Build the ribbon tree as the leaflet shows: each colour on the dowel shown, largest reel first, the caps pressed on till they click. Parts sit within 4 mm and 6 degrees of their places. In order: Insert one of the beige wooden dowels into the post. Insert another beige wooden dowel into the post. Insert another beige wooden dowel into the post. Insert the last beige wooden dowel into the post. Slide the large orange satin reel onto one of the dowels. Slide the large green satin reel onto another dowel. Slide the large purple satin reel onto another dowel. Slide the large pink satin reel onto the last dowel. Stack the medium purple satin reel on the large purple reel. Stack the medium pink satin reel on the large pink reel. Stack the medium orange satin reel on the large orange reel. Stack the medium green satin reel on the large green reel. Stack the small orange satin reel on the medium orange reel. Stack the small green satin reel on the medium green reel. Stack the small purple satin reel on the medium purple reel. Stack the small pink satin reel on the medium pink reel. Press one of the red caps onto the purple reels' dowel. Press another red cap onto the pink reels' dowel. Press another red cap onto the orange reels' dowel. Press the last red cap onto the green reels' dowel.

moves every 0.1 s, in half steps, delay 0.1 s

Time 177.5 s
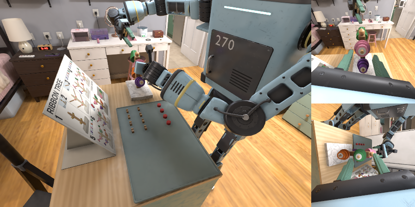C539 R468569476555547431532412466054e512526523 L487581419469534589594526523054e564573322

L528546475466490497500
L527550481467492493500
L526550485468492489483e489478485
L525550487466492487500
L525548487466494485500
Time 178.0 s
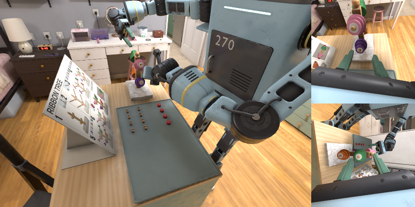C539 R468569476556547431532412466054e512526523 L494594414466561571594527522037e563567315

L525544489469494483500
L525542489469494481500
L525540489470496479500
L525540489470498479500
L525538489470498477500e474476525
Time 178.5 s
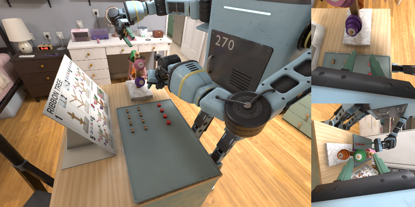C539 R468569476555547431532412466054e512526523 L501605411476584549597516520037e558564320

L524534491472500478500
L523532491474500478500
L524530491476500480500
L523530491481502484500
L520528494488502489500
